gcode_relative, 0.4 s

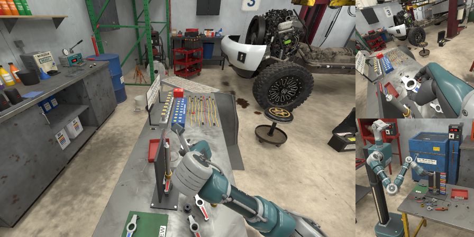R 555 -36 1107, 65 41 -64, 53 -85 0, 17, tips 16 25 124, 15 69 125, 6 45 62, -10 43 56, -22 42 51. Base. Camera 143 -3 1508, 84 0 -55, 0 -100 0

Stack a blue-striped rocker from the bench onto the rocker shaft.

G91 G1 X25.0 Y25.3 Z16.2 A0.0 B0.2 C-0.3 S1.7
